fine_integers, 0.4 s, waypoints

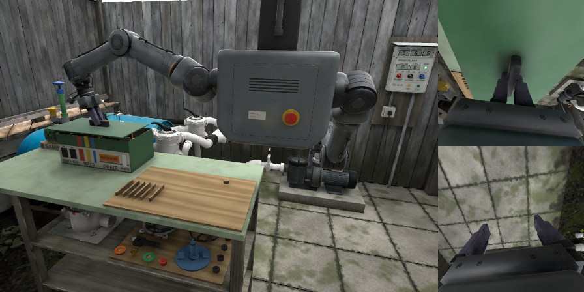R 583 -279 782, 0 0 -100, 0 100 0, 94. L 197 779 1043, -2 -34 -94, 100 -5 0, 18. Base. Camera -850 -12 1373, 92 19 -35, 21 -98 2
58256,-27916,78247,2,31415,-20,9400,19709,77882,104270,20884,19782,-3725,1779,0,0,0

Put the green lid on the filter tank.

58216,-27906,78272,1,31416,-1,9400,22850,77746,103569,20856,19795,-3671,1037,-6,-53,2
